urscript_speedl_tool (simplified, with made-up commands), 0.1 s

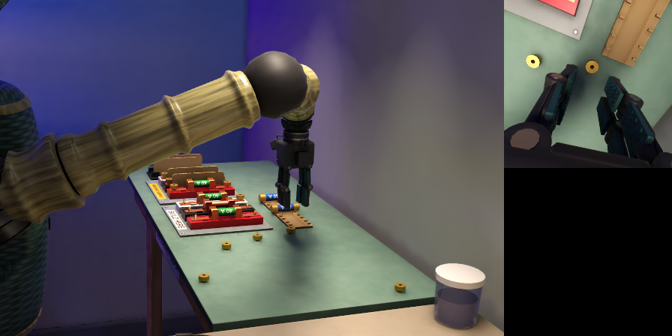R 122 523 1673, 1 100 0, 92 -1 39, 38. Base. Camera 621, 1 26 97, 100 -3 0

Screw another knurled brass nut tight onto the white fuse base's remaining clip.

speedl(in_tool([-0.277, 0.029, 0.007, -0.02, 0.02, -0.81]), a=5)
rq_move(167)
set_base([0.000, 0.000, 0.00])
